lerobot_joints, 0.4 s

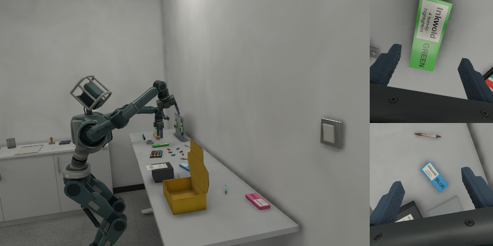R joints 125 52 -91 67 -70 97 -59, 535 -342 342, 35 29 -89, 93 -21 30, 80. L joints 102 36 -99 80 100 -90 49, 541 211 91, 0 0 -100, 12 -99 0, 80. Torso joints 317. Base. Camera 187 -2052 615, 24 95 -18, 97 -25 -5
{"right_j1.pos": 125.2, "right_j2.pos": 52.2, "right_j3.pos": -91.1, "right_j4.pos": 67.3, "right_j5.pos": -69.5, "right_j6.pos": 97.4, "right_j7.pos": -58.9, "right_grip.pos": 73, "left_j1.pos": 102.5, "left_j2.pos": 36.5, "left_j3.pos": -99.3, "left_j4.pos": 79.5, "left_j5.pos": 100.1, "left_j6.pos": -90.1, "left_j7.pos": 48.9, "left_grip.pos": 73, "t1.pos": 317.5, "forward.pos": 0.0, "left.pos": 0.0, "turn_left.pos": 0.0}

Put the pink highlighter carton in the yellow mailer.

{"right_j1.pos": 125.2, "right_j2.pos": 52.1, "right_j3.pos": -91.1, "right_j4.pos": 67.2, "right_j5.pos": -69.5, "right_j6.pos": 97.4, "right_j7.pos": -58.9, "right_grip.pos": 73, "left_j1.pos": 99.0, "left_j2.pos": 37.8, "left_j3.pos": -100.0, "left_j4.pos": 81.5, "left_j5.pos": 97.4, "left_j6.pos": -86.3, "left_j7.pos": 49.6, "left_grip.pos": 60, "t1.pos": 317.4, "forward.pos": 0.0, "left.pos": 0.0, "turn_left.pos": 0.0}
